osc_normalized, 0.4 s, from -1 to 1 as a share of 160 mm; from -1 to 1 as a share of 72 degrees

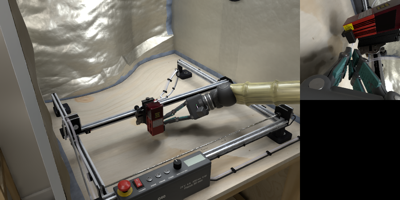R 1027 -91 48, 38 85 -36, 62 6 78, 6. Camera 267 352 649, 77 -38 -51, -47 -88 -5

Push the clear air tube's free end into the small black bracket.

[-0.015, -0.036, 0.013, -0.004, -0.003, 0.000, 0.80]
